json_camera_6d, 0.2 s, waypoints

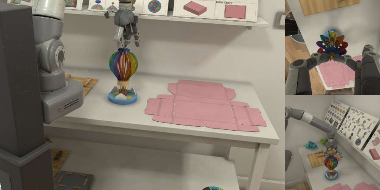R -89 -235 1463, -5 91 41, 38 -36 85, 13, tips 0 -21 158, 30 104 173, 0 15 160, -30 95 176. Base. Camera 666, 5 -91 -41
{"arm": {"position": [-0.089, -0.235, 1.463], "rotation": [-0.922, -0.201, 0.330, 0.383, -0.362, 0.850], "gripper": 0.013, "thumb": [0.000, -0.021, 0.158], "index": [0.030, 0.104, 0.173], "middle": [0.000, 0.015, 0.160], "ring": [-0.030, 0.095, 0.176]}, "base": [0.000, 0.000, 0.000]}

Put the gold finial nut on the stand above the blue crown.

{"arm": {"position": [-0.089, -0.232, 1.464], "rotation": [-0.661, -0.340, 0.669, 0.748, -0.240, 0.618], "gripper": 0.000, "thumb": [0.000, -0.013, 0.154], "index": [0.030, 0.108, 0.170], "middle": [0.000, 0.003, 0.154], "ring": [-0.030, 0.096, 0.176]}, "base": [0.000, 0.000, 0.000]}
